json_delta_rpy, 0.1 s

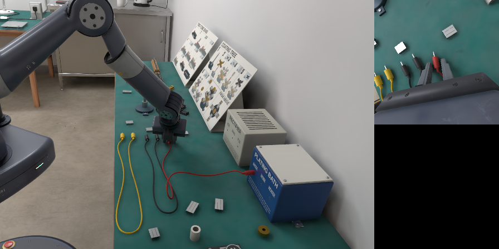R 405 461 15, -17 47 -87, 95 32 0, 25. Base. Camera 767 -403 604, -29 83 -48, 92 37 9

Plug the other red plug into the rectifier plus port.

{"arm": {"grip": 0.00}}
